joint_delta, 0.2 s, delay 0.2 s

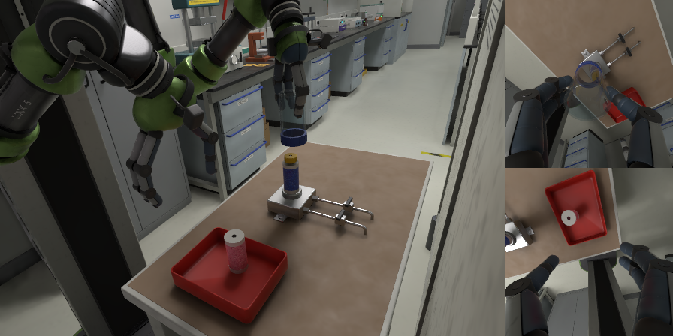R joints -31 9 114 33 -97 135, 433 57 188, 0 -1 -100, -3 -100 1, 89, tips 0 -54 146, 12 53 147, -12 53 147. L joints 27 2 130 35 -106 138, 437 334 226, 0 1 -100, 84 -54 -1, 44, tips 0 31 145, 12 -31 146, -12 -31 146. Torso joints 730. Camera 798 -149 410, -63 62 -47, 73 68 -9

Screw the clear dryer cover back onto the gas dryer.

R500500500500500500501t500500500i500500500m500500500 L462495489507512494485t500483496i500515497m500514497
